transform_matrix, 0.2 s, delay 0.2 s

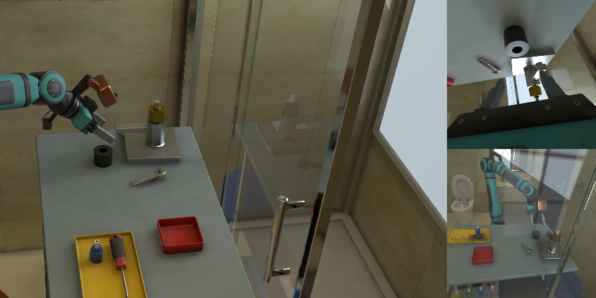R 471 333 961, 65 29 -70, -40 91 1, 72. Base. Camera 644 -1308 2104, 7 81 -58, 99 -2 11
matrix: -0.644 -0.404 0.649 0.471 -0.277 0.915 0.294 0.333 -0.713 0.010 -0.701 0.961; gripper: 0.072
base: 0.000 0.000 0.000

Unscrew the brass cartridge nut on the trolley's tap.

matrix: -0.817 0.283 0.502 0.514 0.245 0.959 -0.142 0.354 -0.522 0.007 -0.853 1.014; gripper: 0.060
